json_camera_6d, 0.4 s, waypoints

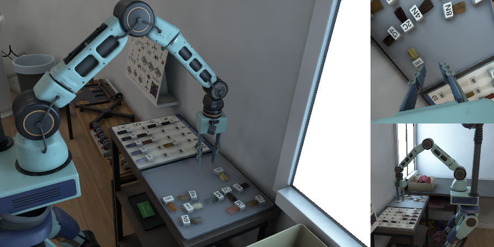R 79 127 1227, -6 87 48, -98 5 -21, 42. Base. Camera 760, 5 -87 -48
{"arm": {"position": [0.079, 0.127, 1.227], "rotation": [0.209, 0.483, -0.850, -0.976, 0.046, -0.214], "gripper": 0.042}, "base": [0.000, 0.000, 0.000]}

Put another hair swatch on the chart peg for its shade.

{"arm": {"position": [0.125, 0.143, 1.224], "rotation": [0.490, 0.443, -0.751, -0.870, 0.193, -0.453], "gripper": 0.042}, "base": [0.000, 0.000, 0.000]}
